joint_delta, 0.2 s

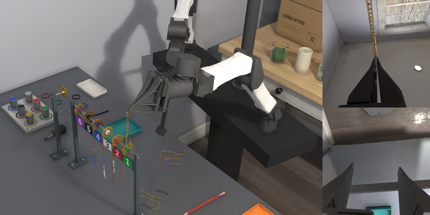R joints 51 27 76 75 91 51, 270 7 953, 4 1 -100, 0 100 1, 75. L joints -13 39 50 -13 89 1, 723 444 1244, 95 19 24, -19 98 0, 1. Camera 1196 1385 1982, -42 -71 -57, -87 50 3

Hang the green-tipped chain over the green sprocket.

L500488531528500499499
